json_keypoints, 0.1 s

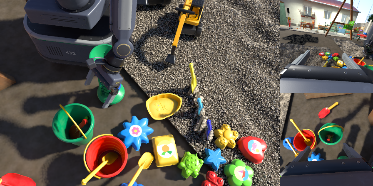R 215 -513 313, -40 -43 -81, -72 70 -2, 110. L 425 23 495, 63 -78 -7, -77 -63 6, 110. Camera 407 -880 1060, -4 46 -88, 99 13 2
{"right": {"points": [262.6, -461.4, 410.7, 261.9, -557.9, 314.2, 168.5, -467.5, 312.0]}, "left": {"points": [350.2, 116.2, 503.7, 375.0, -17.9, 499.3, 475.7, 64.0, 491.0]}}

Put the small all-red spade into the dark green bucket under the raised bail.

{"done": true}
